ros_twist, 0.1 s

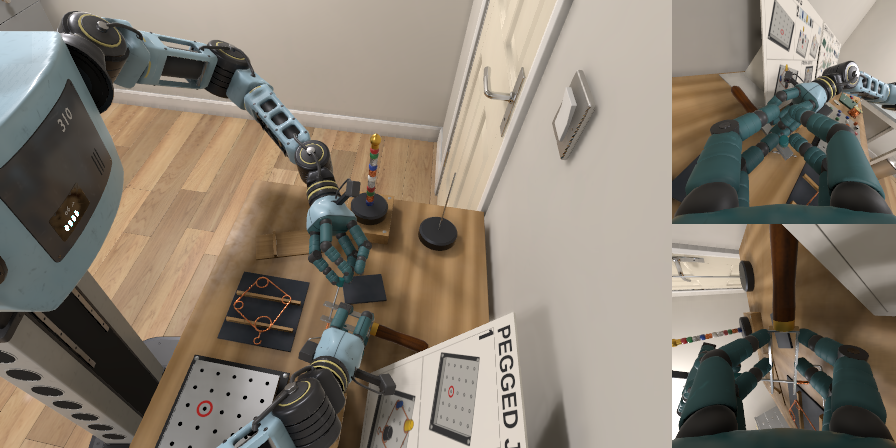R 496 -68 53, 32 81 -50, -19 -46 -87, 24, tips 18 -20 130, 19 20 130, -19 20 130, -19 -21 130. L 479 -7 125, 26 -94 -24, -82 -34 45, 8, tips 18 12 131, 19 -12 131, -19 -13 131, -19 13 131. Base. Camera 457 -400 699, 1 65 -76, 100 0 1

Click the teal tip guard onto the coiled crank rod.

right_twist: {linear: {x: 0.000, y: 0.000, z: 0.000}, angular: {x: 0.00, y: 0.00, z: 0.00}}
right_gripper: {position: 0.010}
right_thumb: {thumb_x: 0.000, thumb_y: 0.000, thumb_z: 0.000}
right_index: {index_x: 0.000, index_y: 0.000, index_z: 0.000}
right_middle: {middle_x: 0.000, middle_y: 0.000, middle_z: 0.000}
right_ring: {ring_x: 0.000, ring_y: 0.000, ring_z: 0.000}
left_twist: {linear: {x: 0.000, y: 0.000, z: 0.000}, angular: {x: 0.00, y: 0.00, z: 0.00}}
left_gripper: {position: 0.012}
left_thumb: {thumb_x: 0.000, thumb_y: 0.033, thumb_z: 0.000}
left_index: {index_x: 0.000, index_y: -0.041, index_z: 0.000}
left_middle: {middle_x: 0.000, middle_y: -0.036, middle_z: -0.002}
left_ring: {ring_x: 0.000, ring_y: 0.044, ring_z: 0.000}
cmd_vel: {linear: {x: 0.000, y: 0.000}, angular: {z: 0.00}}
